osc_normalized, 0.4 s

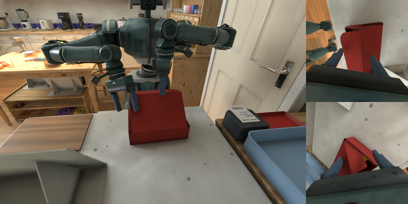R 511 -127 121, 35 21 -91, -59 -70 -39, 90. L 469 25 183, 6 1 -100, 95 -30 5, 81. Base. Camera 981 -83 448, -83 10 -54, 12 99 1

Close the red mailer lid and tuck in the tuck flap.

[0.020, 0.000, 0.002, 0.000, 0.000, 0.000, -0.64, -0.003, -0.032, -0.100, 0.001, 0.070, -0.013, -0.47, 0.000, 0.000, 0.000]
